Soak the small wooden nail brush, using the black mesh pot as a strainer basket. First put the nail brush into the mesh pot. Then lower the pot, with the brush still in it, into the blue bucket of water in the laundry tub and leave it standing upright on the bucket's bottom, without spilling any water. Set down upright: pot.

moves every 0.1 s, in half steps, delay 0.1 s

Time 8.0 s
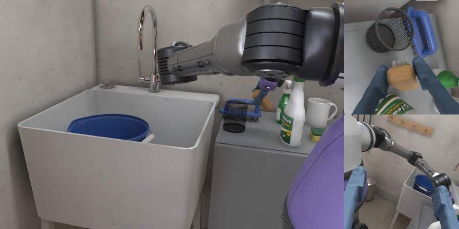C519 R648503430401507490490495599100e722561388 L573569515489577563534444575034e505531452

L460452541491546550500
L460460543491546550500
L461474542490544551500
L466486539489542550500
L478496531488538542500
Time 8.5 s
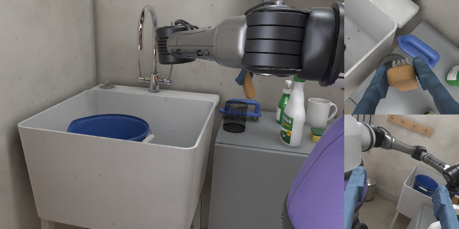C519 R648503430401507490490495599100e722561388 L563558526478575562582479554034e505521453

L488500521490530531500
L495500511496516518500
hold
hold
L500522497500500500500
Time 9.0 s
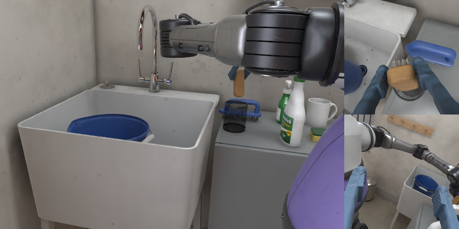C519 R648503430401507490490495599100e722561388 L560558530474574562592500538034e506520454

L502546496e499512498
L502562496
L502564496
L502564496
L500558497
